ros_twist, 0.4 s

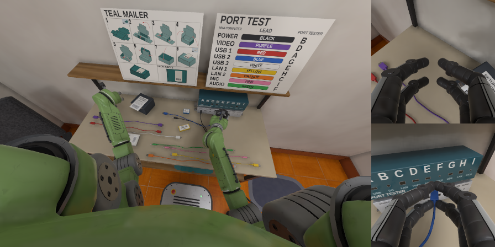R 569 -147 134, 91 -25 -34, -27 -96 0, 0, tips 18 -2 147, 18 7 148, -18 11 147, -18 -7 147. L 570 518 160, 59 45 -67, 60 -80 0, 13, tips 18 15 146, 18 -14 147, -18 -14 147, -18 14 147. Base. Camera 100 10 736, 52 7 -85, 13 -99 0

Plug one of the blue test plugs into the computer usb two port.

right_twist: {linear: {x: -0.021, y: 0.046, z: -0.110}, angular: {x: -0.01, y: 0.01, z: 0.53}}
right_gripper: {position: 0.000}
right_thumb: {thumb_x: 0.000, thumb_y: 0.000, thumb_z: 0.000}
right_index: {index_x: 0.000, index_y: 0.000, index_z: 0.000}
right_middle: {middle_x: 0.000, middle_y: 0.000, middle_z: 0.000}
right_ring: {ring_x: 0.000, ring_y: 0.000, ring_z: 0.000}
left_twist: {linear: {x: 0.000, y: 0.000, z: 0.000}, angular: {x: 0.00, y: 0.00, z: 0.00}}
left_gripper: {position: 0.013}
left_thumb: {thumb_x: 0.000, thumb_y: 0.000, thumb_z: 0.000}
left_index: {index_x: 0.000, index_y: 0.000, index_z: 0.000}
left_middle: {middle_x: 0.000, middle_y: 0.000, middle_z: 0.000}
left_ring: {ring_x: 0.000, ring_y: 0.000, ring_z: 0.000}
cmd_vel: {linear: {x: 0.000, y: 0.000}, angular: {z: 0.000}}
